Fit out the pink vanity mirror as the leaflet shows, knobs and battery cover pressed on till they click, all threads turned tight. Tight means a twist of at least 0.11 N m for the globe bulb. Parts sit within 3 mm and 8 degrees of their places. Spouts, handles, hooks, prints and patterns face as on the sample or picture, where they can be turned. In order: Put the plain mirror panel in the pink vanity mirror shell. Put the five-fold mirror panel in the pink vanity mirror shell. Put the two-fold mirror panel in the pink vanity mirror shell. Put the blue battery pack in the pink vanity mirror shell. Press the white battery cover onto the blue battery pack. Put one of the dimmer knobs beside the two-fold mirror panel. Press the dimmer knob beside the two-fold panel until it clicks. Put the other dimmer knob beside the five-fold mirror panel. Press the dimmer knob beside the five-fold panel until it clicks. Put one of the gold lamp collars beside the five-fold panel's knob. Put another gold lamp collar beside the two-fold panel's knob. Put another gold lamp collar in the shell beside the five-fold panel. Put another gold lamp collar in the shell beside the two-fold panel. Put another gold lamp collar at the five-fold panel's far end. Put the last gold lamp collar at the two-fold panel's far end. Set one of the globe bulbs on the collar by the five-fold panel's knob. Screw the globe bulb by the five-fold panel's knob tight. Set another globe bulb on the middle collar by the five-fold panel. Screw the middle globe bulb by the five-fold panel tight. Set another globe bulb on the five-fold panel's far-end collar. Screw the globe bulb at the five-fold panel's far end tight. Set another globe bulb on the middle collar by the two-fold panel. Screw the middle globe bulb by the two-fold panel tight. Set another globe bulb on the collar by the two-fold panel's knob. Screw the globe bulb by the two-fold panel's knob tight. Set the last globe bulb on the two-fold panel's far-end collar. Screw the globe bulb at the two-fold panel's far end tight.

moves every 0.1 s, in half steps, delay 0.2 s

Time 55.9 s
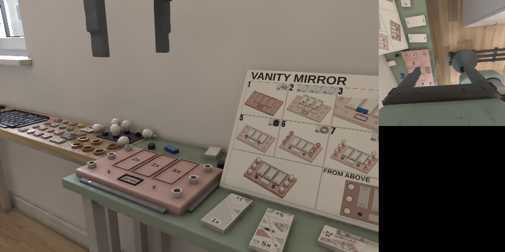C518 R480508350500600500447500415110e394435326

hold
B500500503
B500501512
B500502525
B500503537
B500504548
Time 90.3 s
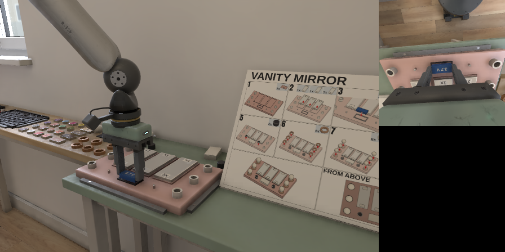C518 R462581399500600500415500552049e401457392

R500524500
R500526500
hold
hold
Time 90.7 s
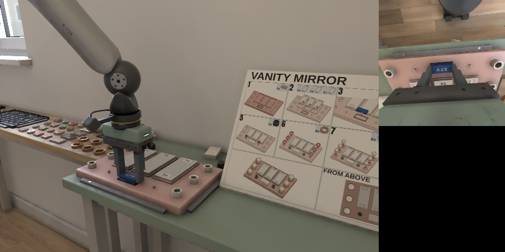C518 R462582399500600500415500552049e401457392

R500514500
R500504500
R500500500
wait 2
R500500500500500500510
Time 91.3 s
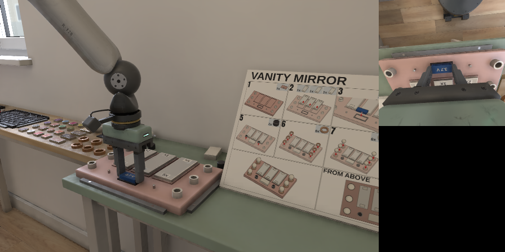C518 R462582399500600500415500552049e401457392

R500500500500500500506
hold
hold
hold
hold
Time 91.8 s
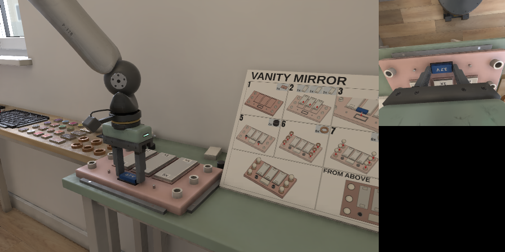C518 R462582399500600500415500552055e401457392

R502476500500498500500
R505454505500490500500
R520454519502464498500
R536468533502436498500
R545484541502420498500
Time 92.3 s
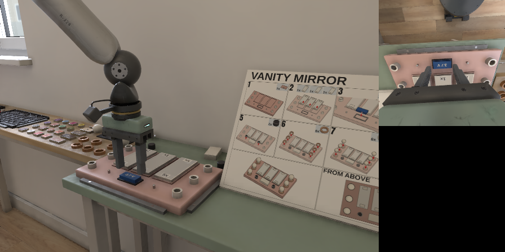C518 R464574401501600500409500541055e399454389

R546496543502416498500
R548500543503416496500
R548500543503416496500e540518500
R546500543503414496500e540520500
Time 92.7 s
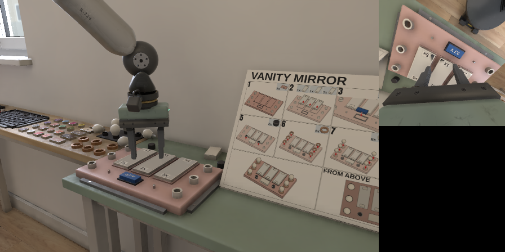C518 R474572410501600502402502480055e408456387

R546502543503414494500e541522496
R546500543503416494500
R546500543503416494500
R548500543501416492500
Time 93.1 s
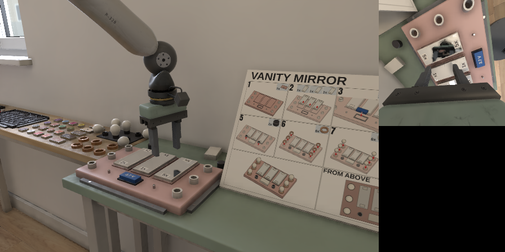C518 R485572420502600505435505425055e417461387

R549500541501416492500
R546502543501414492500
R547502541501414492500
R546500543501416490500
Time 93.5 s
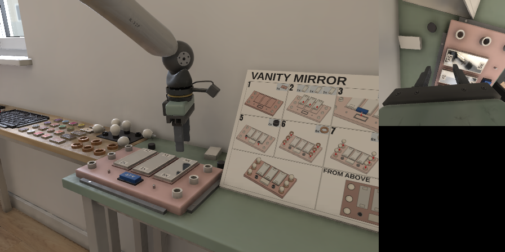C518 R495573429504600508494508400055e427467385

R548500543499416490500
R546500543499416490500
R546500543499418490500
R543500538499422490500
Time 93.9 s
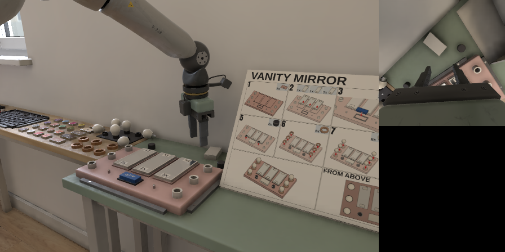C518 R506573439505599510556506417055e436476385

R536504533499432490500
R527514524501454494500
R516526514501474496500
R507524505500488498500
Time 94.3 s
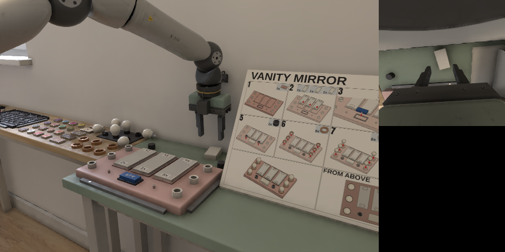C518 R514574446505599512589501454055e443487385

R502512502
R500506500
R498504500
hold
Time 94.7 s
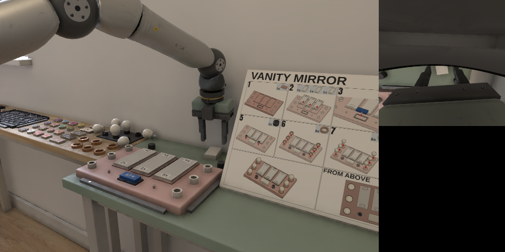C518 R515577447505599513591500459055e445490386

hold
R500516502500494500491
R497530504500490500500
R498538502500492500500
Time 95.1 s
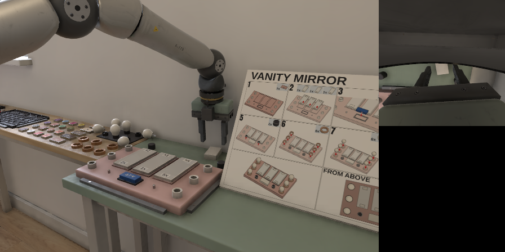C518 R515579447505599513592500460046e445491386

R500534502
R500528500500498500500
R500518500
hold
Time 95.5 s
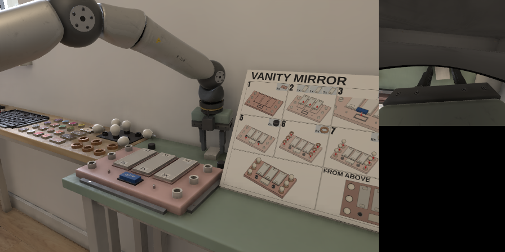C518 R514586447505599513593500464046e446495386

R500502500
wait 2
R500500500500500500460
R500500500500500500460
R500500500500500500464
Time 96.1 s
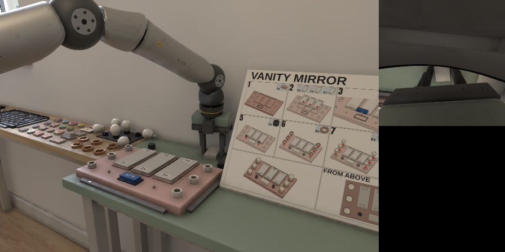C518 R514587447505599513593500464046e446495386

hold
R498486498500498500500
R497462495500496500500
R478446481498484500500
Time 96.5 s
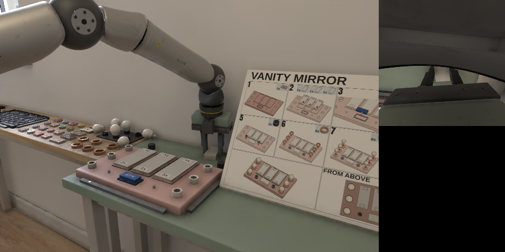C518 R514585447505599513594500465036e446494386

R450448455496462499500e472408468
R425460431496444499500
R413478417496434501500
R405492412496428501500
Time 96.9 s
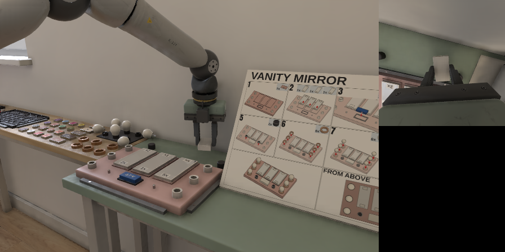C518 R504575438502599512600499490036e441476379

R403494412498426502500
R403494412499426504500
R403494412499426504500
R409494416501430504500
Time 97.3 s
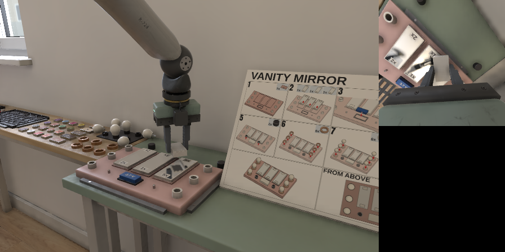C518 R483574419495599510590500544036e435459363

R414496421501436504500
R432504436502448502500
R455514459502464502500
R477518479502480502500
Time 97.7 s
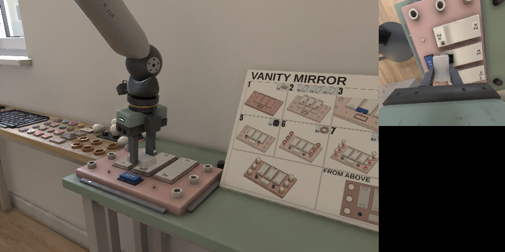C518 R465573402490599508559500580036e429450350

R491514493
R500508500
R502506500
hold
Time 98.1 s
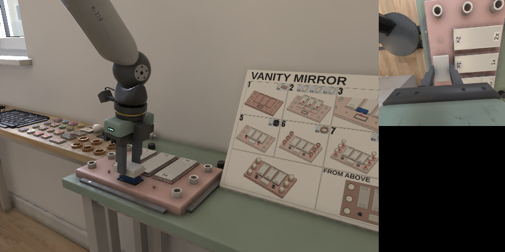C518 R462576399488599507552500585036e430450349

hold
hold
R502508500
R502516500
R502518500
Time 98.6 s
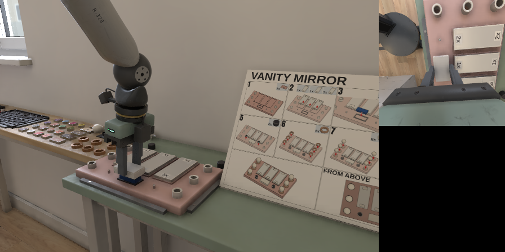C518 R462577399488599508552500585036e431451349

R500518500
R500518500
R498518500
R500516500
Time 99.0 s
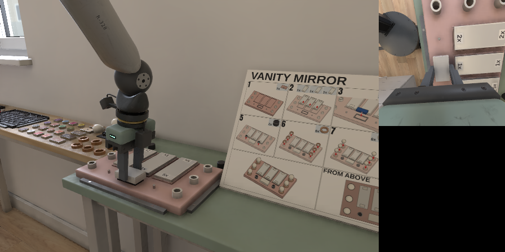C518 R462581399488599507552500585036e433453350

R500522500
R500522500
hold
hold
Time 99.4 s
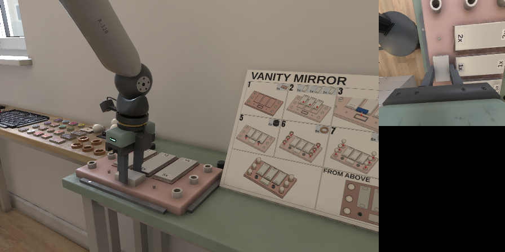C518 R462581399488599507552500585036e433453350

R500512500
R500502500
hold
R500500500
hold
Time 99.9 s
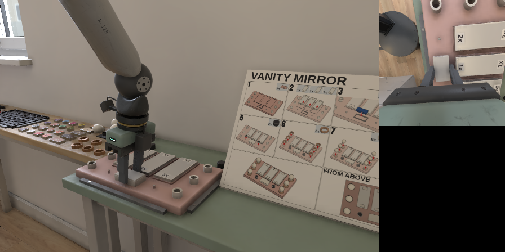C518 R462581399488599507552500585036e433453350

hold
R500500500500500500510
R500500500500500500506
hold
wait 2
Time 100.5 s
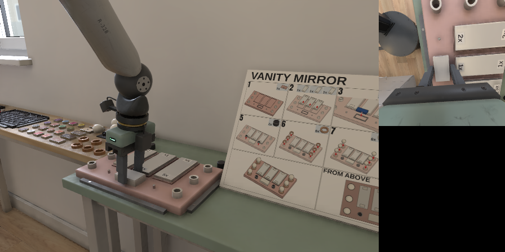C518 R462581399488599507552500585042e433453350

hold
R502476500500502500500
R502452502498510500500
R501454506494536499500
R500470512490564501500
R502486514490580501500
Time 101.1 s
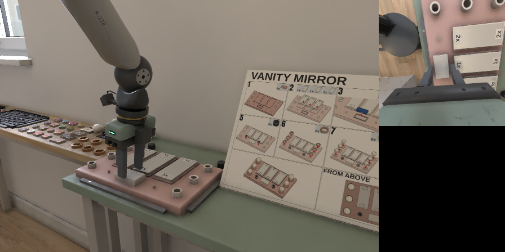C518 R462575399489599507558501581042e428449350

R501496518488586498500
R502502531488586498500e474502553
R503502547490586497500e477508561
R506504576492580497500
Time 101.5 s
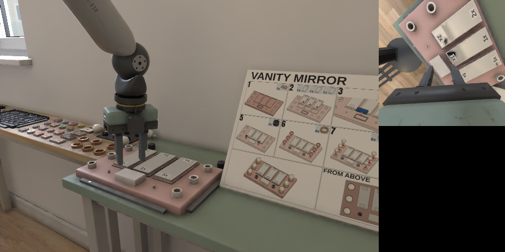C518 R463572403493600504594505533042e422448359

R506506604494572497500
R505506620495556495500
R505506624497542495500
R504506626498534498500
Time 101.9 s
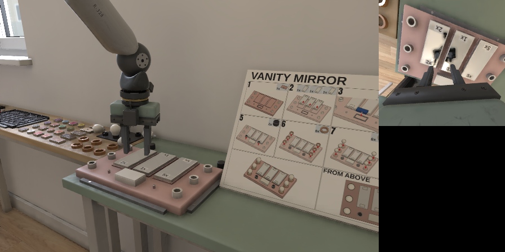C518 R464573422497600502597503476042e419454375

R505506624500530498500
R504506616500528498500
R504508600498524498500
R505518567500516498500
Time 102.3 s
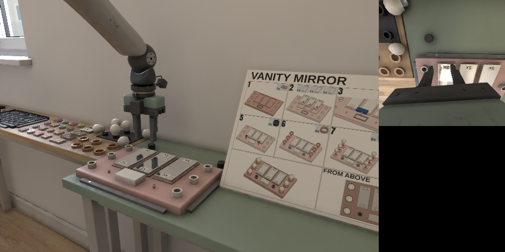C518 R465574449499600500588501452042e419467392

R501528538500510498500
R502524514
R501514504
R502504500502500500500
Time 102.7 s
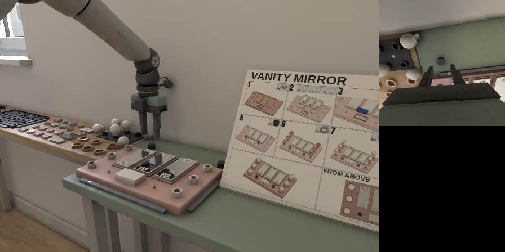C518 R465579462500600499582500443042e419475399

R500502500
hold
hold
R500520500500500500491
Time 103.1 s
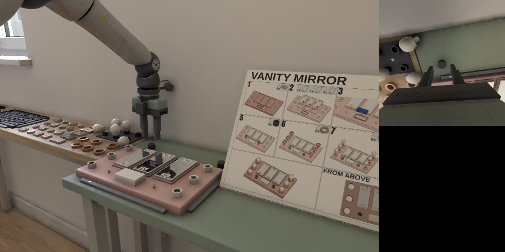C518 R466580463500600500582500442042e420476399

R500536500
R500536500
R500526500
R500514500
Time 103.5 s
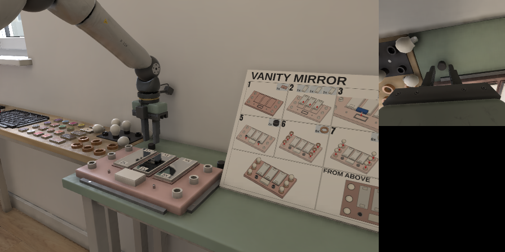C518 R466585463500600500582500442033e421479401

hold
hold
R500500500500500500467
hold
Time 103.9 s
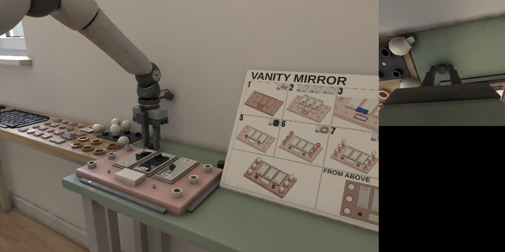C518 R466587463500600500582500442033e421479401

hold
hold
R498496500
R498480498
R497460492
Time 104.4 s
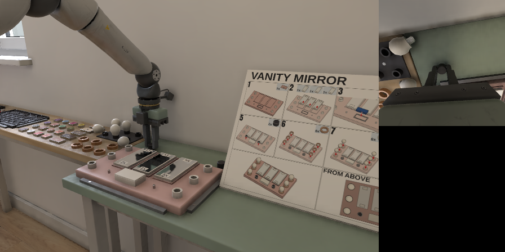C518 R466587463500600500582500442023e421479401

R490448468
R480448441
R471464417
R465484402e471432447
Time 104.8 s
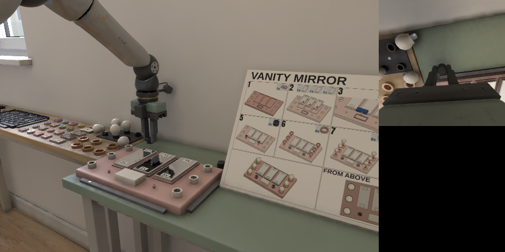C518 R464578458500600500582500442023e418469395

R464494396
R462496394
R464496394
R464494398
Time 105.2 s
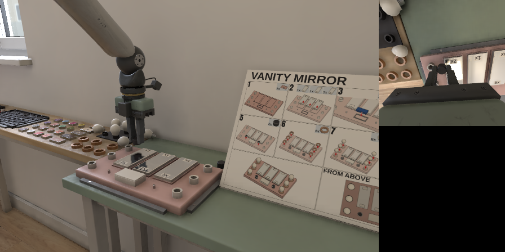C518 R456575436500600500582500442023e412455382

R468496409
R473498421
R482508445
R488518468
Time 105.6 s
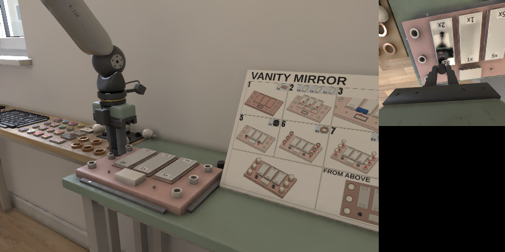C518 R449574415500600500582500442023e408446371

R496518487
R499512496
hold
hold
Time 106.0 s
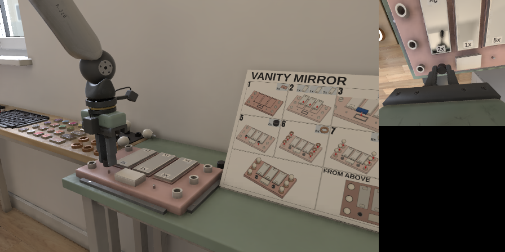C518 R447577409500600500582500442023e408446370

R500500502
hold
hold
hold
R500510498
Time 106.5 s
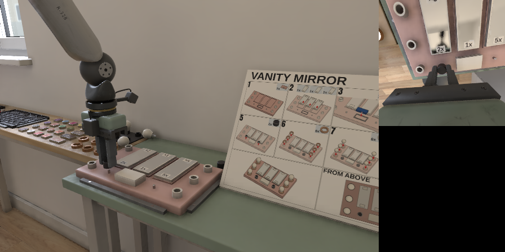C518 R446577409500600500582500442023e408446371

R500518498
R500520500
R500516500
hold
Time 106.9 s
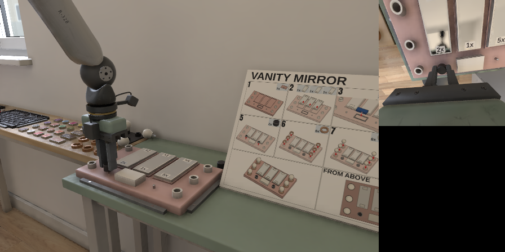C518 R446580409500600500582500442023e410447372

R500502500
hold
hold
R500502500500500500510
R500502500500500500508
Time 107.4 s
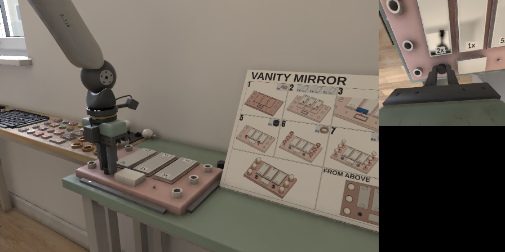C518 R446581409500600500582500442023e410448373

hold
hold
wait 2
R500488500
R500480500
